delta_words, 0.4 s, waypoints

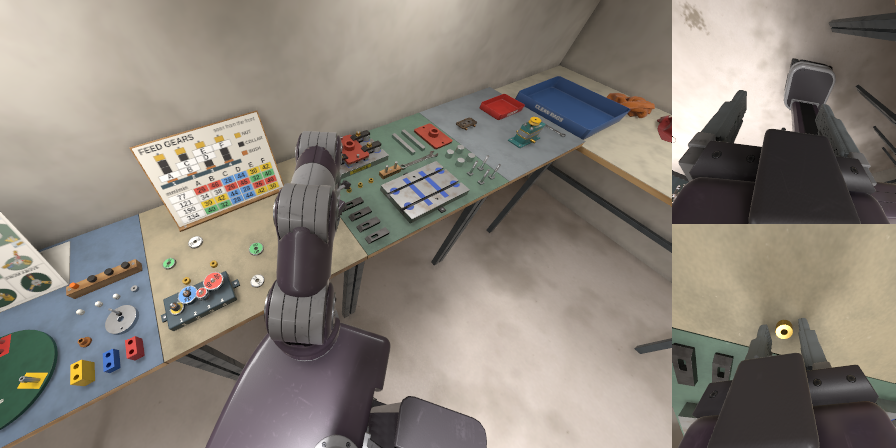R -21 806 583, 0 100 0, -87 0 50, 38. L -482 589 -218, 0 100 0, 30 0 95, 94. Base. Head -72 54. Camera 826, 0 81 58, 100 0 0

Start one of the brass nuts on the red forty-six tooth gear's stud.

R down 4 near 1 tipaway 0 L near 1 B500500500
